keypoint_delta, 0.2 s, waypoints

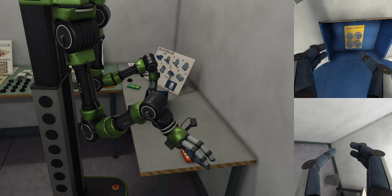R 197 494 542, 69 29 -66, -12 -86 -50, 33, tips 0 -26 146, 12 25 147, -12 25 146. L 68 662 1366, 8 100 -1, 26 -1 97, 74, tips 0 45 145, 12 -46 146, -12 -46 147. Base. Camera 1613, 2 46 89, 100 -4 0

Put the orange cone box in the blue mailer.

R500500500500504502499496497t500500500i500500500m500500500 L479487441530498486485499495t500503500i500499500m500500500 B500500500
